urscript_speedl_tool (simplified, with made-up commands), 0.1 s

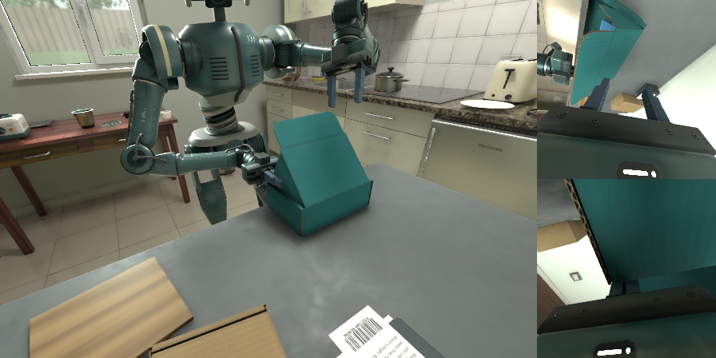R 21 299 539, 52 -1 -85, 85 1 52, 2. L 178 116 609, -7 90 -44, 73 -26 -64, 57. Base. Camera 1203, -2 47 88, 100 4 0

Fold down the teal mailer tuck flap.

right: speedl(in_tool([0.000, 0.000, 0.000, 0.00, 0.00, 0.00]), a=5)
right: rq_move(254)
left: speedl(in_tool([-0.129, -0.069, 0.072, 0.37, 0.27, 0.47]), a=5)
left: rq_move(122)
set_base([0.000, 0.000, 0.00])
